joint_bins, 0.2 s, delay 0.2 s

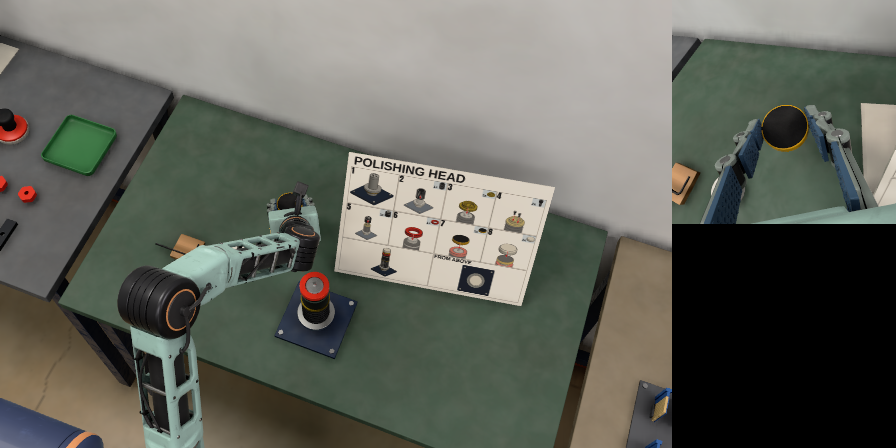R joints -20 31 -40 112 99 40 69, 658 -21 142, 68 26 -68, 35 -94 0, 54. Torso joints 305. Base. Camera -153 -289 1614, 47 10 -88, 20 -98 0

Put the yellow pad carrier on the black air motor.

124 102 118 141 101 125 140 85 128 128 128 128
